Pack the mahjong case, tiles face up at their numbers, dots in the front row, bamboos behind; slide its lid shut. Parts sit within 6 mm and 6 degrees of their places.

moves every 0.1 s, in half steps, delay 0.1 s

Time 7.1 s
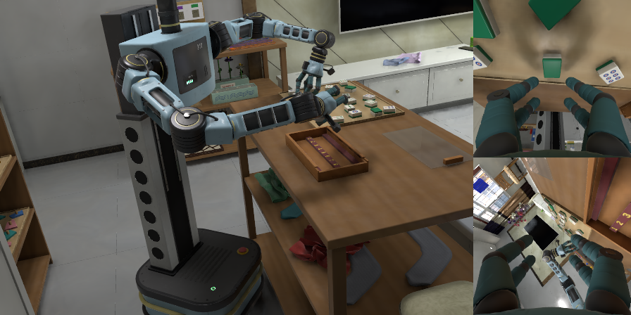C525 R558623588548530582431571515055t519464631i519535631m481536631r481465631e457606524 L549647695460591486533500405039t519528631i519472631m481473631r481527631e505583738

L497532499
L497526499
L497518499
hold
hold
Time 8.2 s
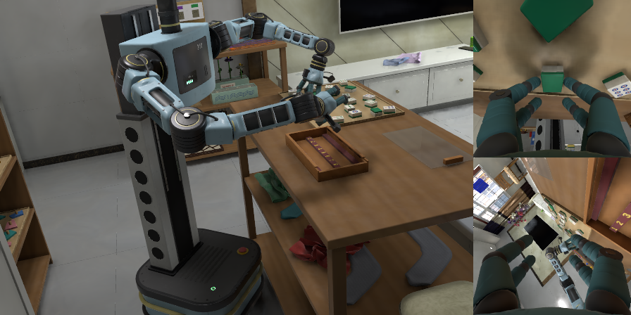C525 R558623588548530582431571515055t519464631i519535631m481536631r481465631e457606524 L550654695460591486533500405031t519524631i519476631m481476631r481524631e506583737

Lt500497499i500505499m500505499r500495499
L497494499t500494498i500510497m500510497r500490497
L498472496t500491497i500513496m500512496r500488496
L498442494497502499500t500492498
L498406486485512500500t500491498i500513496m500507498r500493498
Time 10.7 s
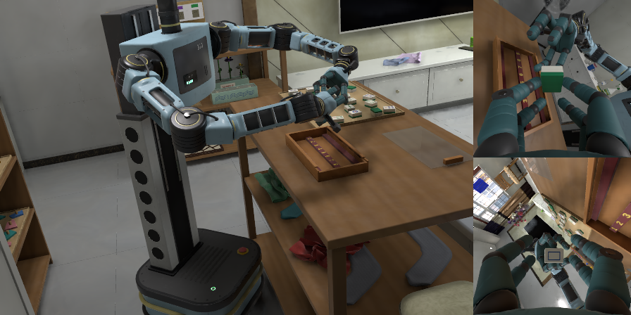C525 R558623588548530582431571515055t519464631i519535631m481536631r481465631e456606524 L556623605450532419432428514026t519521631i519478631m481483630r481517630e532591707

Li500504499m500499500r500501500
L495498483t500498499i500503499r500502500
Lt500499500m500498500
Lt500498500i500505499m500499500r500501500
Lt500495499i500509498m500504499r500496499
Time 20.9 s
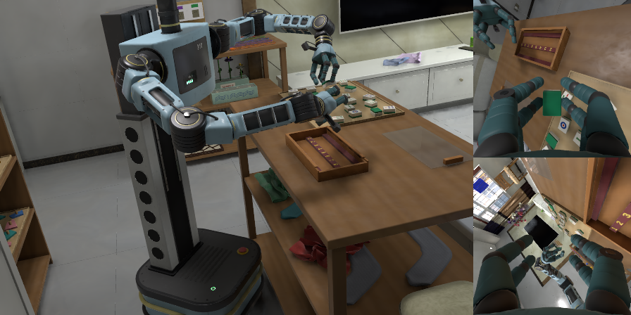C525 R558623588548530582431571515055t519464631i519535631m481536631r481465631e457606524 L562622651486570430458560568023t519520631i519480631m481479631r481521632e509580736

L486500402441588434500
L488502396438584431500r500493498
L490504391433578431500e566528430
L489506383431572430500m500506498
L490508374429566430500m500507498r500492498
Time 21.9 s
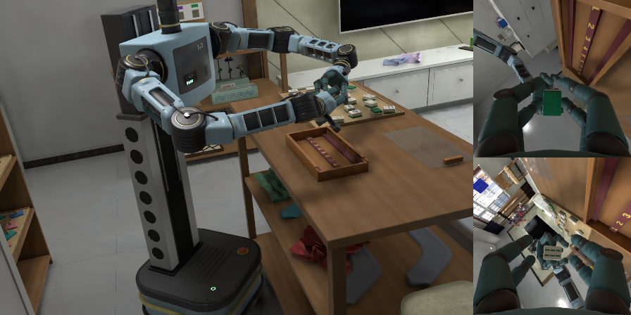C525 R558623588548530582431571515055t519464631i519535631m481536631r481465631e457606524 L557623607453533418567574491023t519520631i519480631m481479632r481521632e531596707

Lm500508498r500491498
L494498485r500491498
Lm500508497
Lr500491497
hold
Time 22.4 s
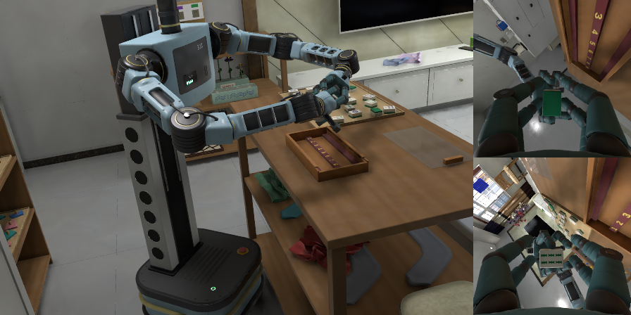C525 R558623588548530582431571515055t519464631i519535631m481536631r481465631e456606524 L556623598452530418570570485023t519520631i519480631m481479632r481521631e532600702

hold
R501500502499502498500t500511500i500489500m500489500r500511500 Lm500509497r500491497
R502500506500502496500t500503500i500495500m500495500r500505500
R502500506t500504500
Rt500505500i500495500m500495500r500505500 Lr500490497
Rt500505500i500495500m500495500r500505500
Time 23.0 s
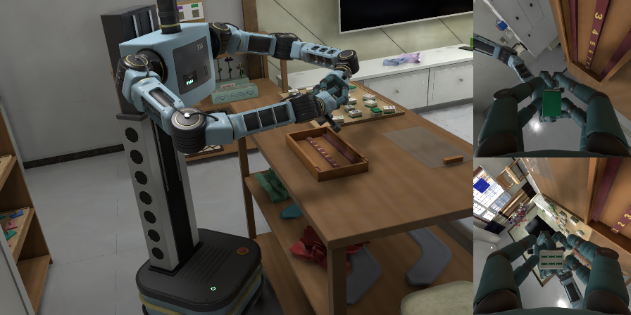C525 R559623588549529582432572516045t519469631i519530631m481530631r481470631e457607524 L555623598452530418570570485023t519520631i519480631m481479631r481521631e532600702

R498498501t500505500i500495500m500495500r500505500 Lm500510498
Ri500495499m500495499r500505499
Rt500506498i500490497m500489497r500511497
Rt500509497i500485495m500483495r500517495 Lm500510497
Rt500500501i500502501m500498500r500502500
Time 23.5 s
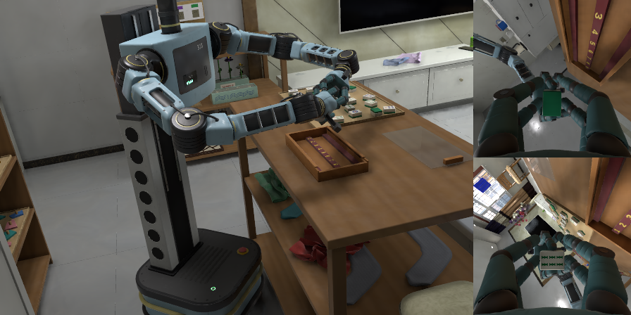C525 R559623588550529582432572516031t519476631i519523630m481526631r481474631e457607525 L556623598452530417570570485023t519520631i519480631m481479631r481521631e532600702

Rt500496502 Lr500489497
Rm500498500
Rm500497500r500503500
Rm500496500 Lm500511497
Rr500504500 Lt500506500i500494500m500505497r500495498
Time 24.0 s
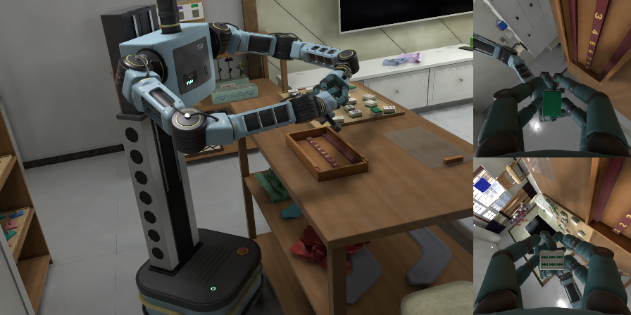C525 R559623588550528582432572516033t519475631i519524631m481527631r481473631e457607525 L556623598452530417570570485023t519520631i519480631m481479631r481521631e532600702

Lt500516500i500484500m500492498r500507499
Rm500495499r500505499 Lm500490498r500510499
Lm500488499r500512499
Rm500494499 Lm500490501r500510500
Rr500506499 Lm500493501r500507501
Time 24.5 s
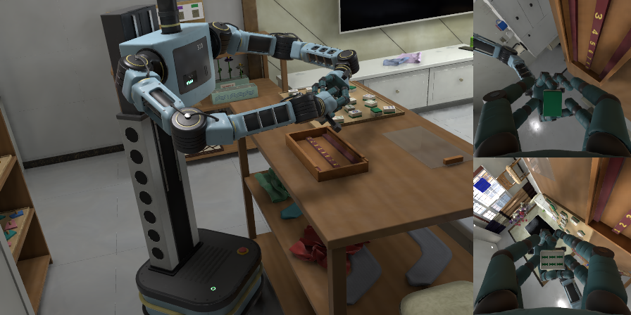C525 R559623588550529582432572516033t519475631i519524631m481527632r481474632e457607525 L556623598452530417570570485053t519535631i519466631m481470630r481530630e532600702

Rm500494499
Rm500493498r500506498
L498498501
Rr500506498 L499498507
R497500497m500492498r500507499 L502498519
R495500483r500507499 L505500543503500501500
R492504466498502501500m500492498 L510500570506500504500
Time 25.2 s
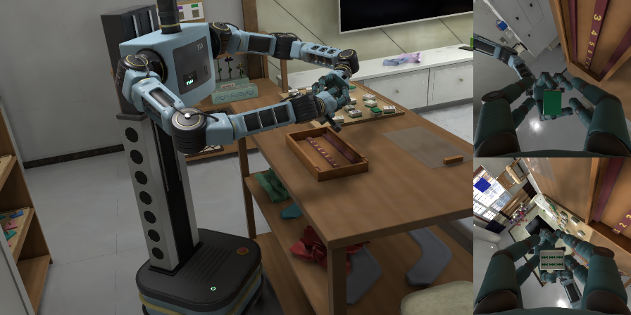C525 R559623588550529582432572516033t519475631i519524631m481526631r481474631e457607525 L556623599452530417570570485055t519536631i519464631m481465631r481536631e532600702

R488506453484506503500r500508498 L512500606518498512500
R487510445465510504500 L513502638532496519500e473464568
R489512448445516508500m500492498r500509498 L510504661547492528500e467454575
R491514454431522512500m500491498 L505506674558488534500e462450575
R493518464422524516500 L502508678566484537500e460450569
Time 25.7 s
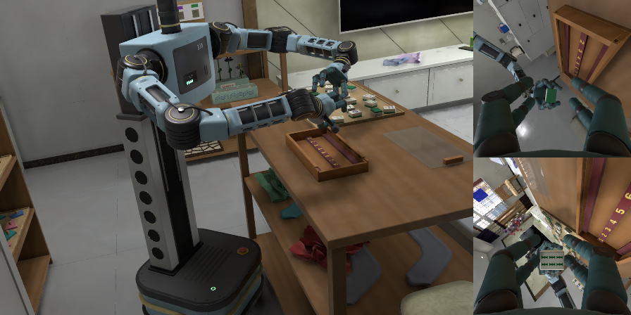C525 R557625580553544573431572506033t519475631i519524631m481526631r481474631e454602520 L559624622451539422562578500055t519536631i519464631m481465631r481536631e528595713

R496522471417526520500r500509498 L499510676571478539500
R500524480416528523500r500510498 L498510673576474539500
R503524486415528525500m500490498 L494510670579470538500
R504524490416530527500m500490497r500510497 L495512667582466534500
R506526493418530531500r500510497 L495514665583462532500
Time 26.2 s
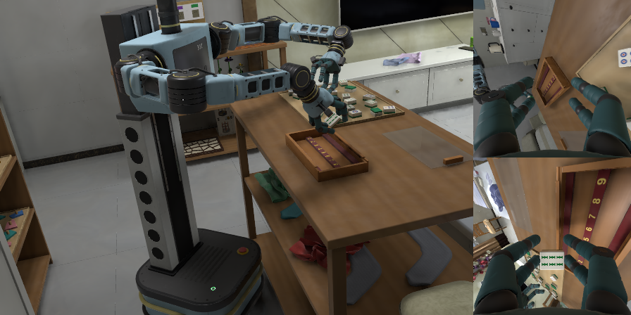C525 R557631574552580530420558483033t519475631i519525631m481526631r481474631e460581520 L559626655450560437538580546055t519536631i519464631m481464631r481536631e520587726

R506530498418530533500r500511497 L496514663582458528500
R505534502422528536500m500489497 L497516660582456524500
R504538505428524535500 L497518660580454520500
R502540506438522533500 L496520658579452516500
R499542507458516524500m500488497r500511497 L496528658575450512500
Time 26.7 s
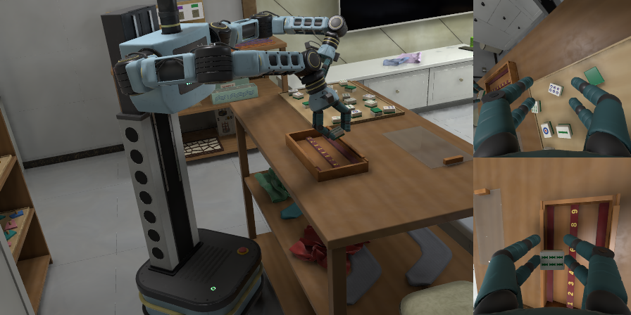C525 R559638572533591477407528476033t519475631i519525631m481526631r481474631e476571541 L559630687453579460507548587055t519536631i519464631m481464631r481536631e513583733

R496542506476510515500 L497538656569452508500
R495534504r500512497 L497558647562454504500
L497576630555460501500
R496510500498500501500m500487497 L498588597541470500500
L497584564528482499500
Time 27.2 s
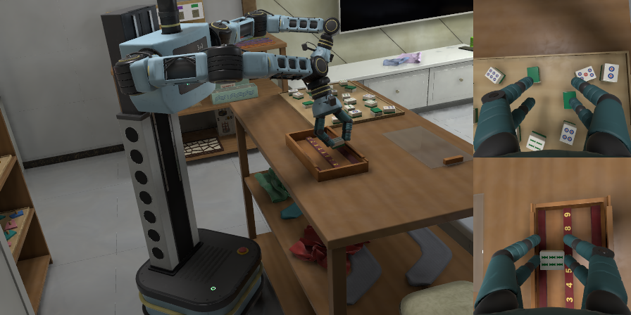C525 R559645573524589462404517478033t519475631i519525631m481526631r481474631e482575554 L559640715458589482477509597055t519536631i519464631m481464631r481536631e507581737

L497562534
Rm500487497r500513497 L498536516508496499500
hold
Rm500486497
hold
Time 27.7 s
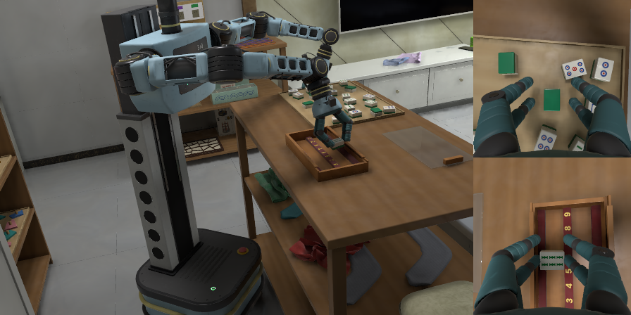C525 R559645573524589462404516478033t519475631i519525631m481526631r481474631e482575554 L559650721459590487471500596055t519536631i519464631m481464631r481536631e508582736

R498498501r500514497 L497498499
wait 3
R497508499m500485496
R498518501500498500500r500515496
R498528501
R498532501
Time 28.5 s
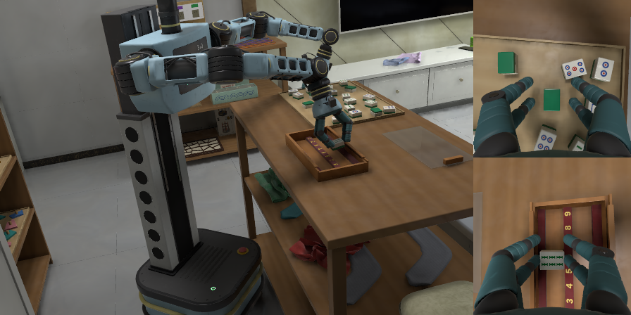C525 R559646573524589462404516478033t519475631i519525631m481526631r481474631e482576555 L559650721459590487471500596055t519536631i519464631m481464631r481536631e508582736

R497532499
R497526499501500502500m500484496
R497518499500500504500r500516496
R496512500499500507500
R497506499498500510500
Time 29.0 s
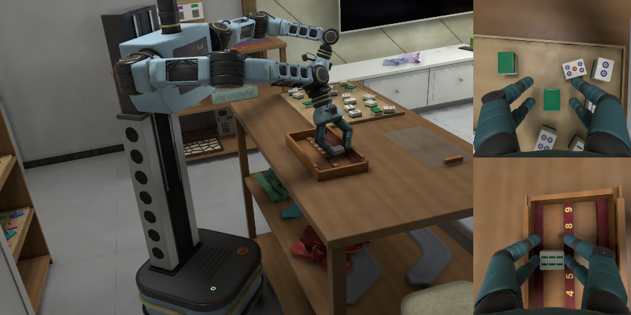C525 R559652573523590462404515477033t519475631i519525631m481525631r481474631e483579556 L560650721459590487471500596055t519536631i519464631m481464631r481536631e508582736

R500504500497500512500m500484495r500516495
hold
R498502501499500507500
Rr500517495
Rm500483495
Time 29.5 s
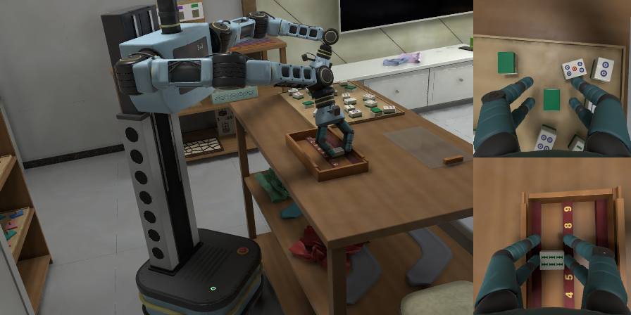C525 R559653573517590461403508477033t519475631i519525631m481525631r481474631e484582560 L560650721459590487471500596055t519536631i519464631m481464631r481536631e508582736

hold
Rr500517494
Rt500495500i500506500m500489496r500512495 L497500499t500495500i500505500m500505500r500495500
Rt500487500i500514500m500499498r500503497 L495508498502500499500
R497498499i500513500m500501498r500500498 L492518497t500495500i500505500r500495500
Rm500503499r500498499 L492522497t500495500i500505500m500505500r500495500
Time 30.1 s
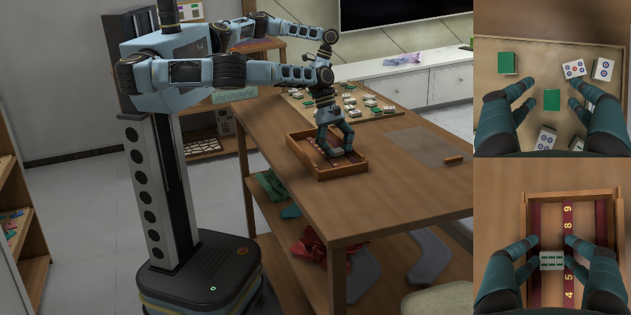C525 R559653573516590461403508477042t519471632i519529631m481526631r481474630e484582561 L559650721459590488471500596049t519533631i519467631m481467631r481533631e508582736

R496494500m500504500r500496500 L495520498t500498500i500503499m500502500r500497499
R495486498t500497500m500506500r500495500 Lt500495499i500508498m500508499r500492498
R493472499t500497500m500508501r500492501 L497506499t500498500i500503500m500502500r500497500
R493454499m500508501r500492501 Lt500495499i500507499m500507499r500493499
R493442499r500493501 Lt500501501i500498501m500499501r500502501
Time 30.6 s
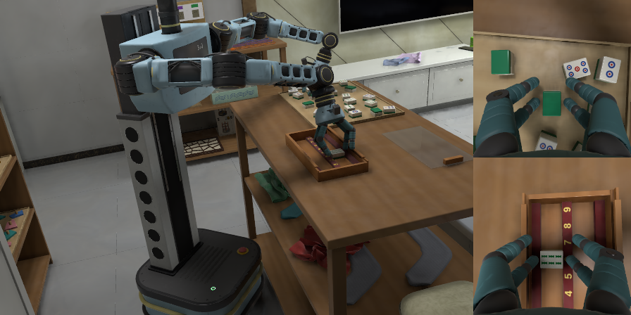C525 R559651573517590460403508477059t519462631i519538631m481532630r481469630e484581560 L559654721459591488471500596036t519527631i519474630m481474630r481526630e508582736

R495450498
Rt500501500 Lr500503501
Rm500501500 Lt500501500
hold
hold
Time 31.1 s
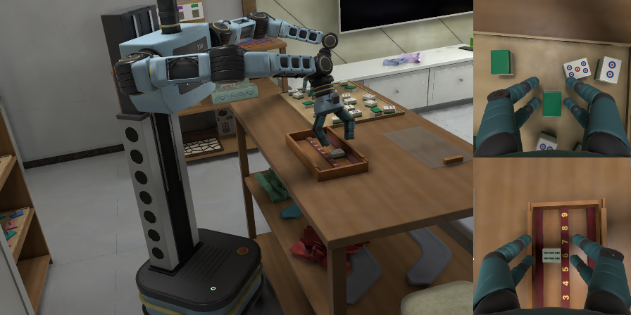C525 R558644573517590461403508477060t519462631i519538631m481537631r481462631e483577558 L559654721459591488471500596039t519528631i519473631m481473631r481527631e508582736

hold
R497480499t500502500i500496500m500496500r500504500 L497500499t500495500i500505500m500505500r500495500
R497462499504498498500t500506499i500491499m500491499r500509499 L497500499499500498500
R495448493518496490500t500502500i500497500m500497500r500503500 Lt500495500i500505500m500505500r500495500
R492444491538492482500i500501500m500501500r500499500e465458408 Lt500499500i500501500m500501500r500498500
R489446485558488473500t500498500 Lt500496499i500506498m500507498r500493498
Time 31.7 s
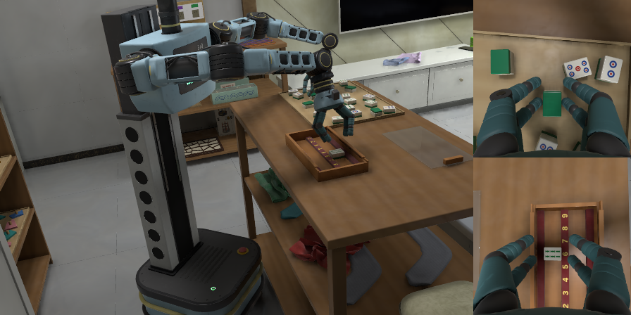C525 R558640573518591462403509477050t519466631i519533631m481532631r481467630e483574556 L559654721460591488471500596030t519523631i519477631m481477631r481523631e508582736

R488450483573484467500 L497492497t500493498i500511497m500512497r500488497
R487456484583482465500 L498468496500502500500t500491497i500513496m500514495r500486495
R487460484588480462500 L497438493498504496500m500513496r500487496
R485462485591480463500 L494402481493512488500t500503501i500495502m500501500r500499500
R486464487592480465500 L491378465486520478500
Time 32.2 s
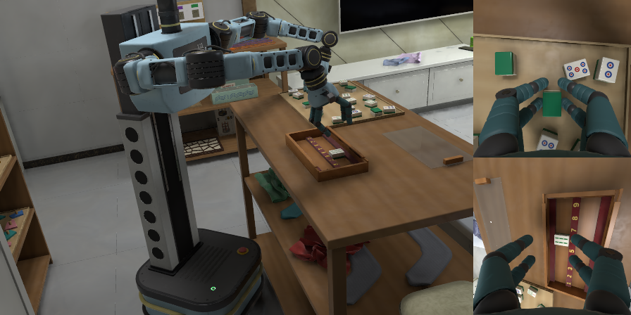C525 R557631572537592507410538478055t519464631i519536631m481535631r481464631e470572531 L559651720460591488472501596010t519515629i519488628m481479631r481521631e507581737

R486468493590480466500 L490372435480532467500t500505502
R490472502591478468500 L488382405473540462500m500502500r500498500e456484523
R496480517591478468500 L489410378465546458500t500501501r500497500
R504486531587480469500 L490438359460548456500m500503500
R510490548574484475500 L491464347453552457500
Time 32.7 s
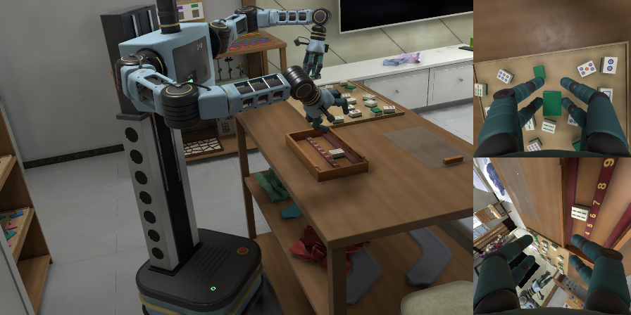C525 R555625574549563561423564496056t519464631i519536631m481535631r481464631e455590517 L558629708476595482493517598023t519520631i519481631m481478631r481522632e498577741

R511492563557488480500 L492480343448554459500m500504499r500496499
R510494565537492489500 L495488341442556462500m500504499
R509498561 L497492340439556463500
R505498543 L499494340436556467500m500504499r500495499
L501496339434556472500m500505499
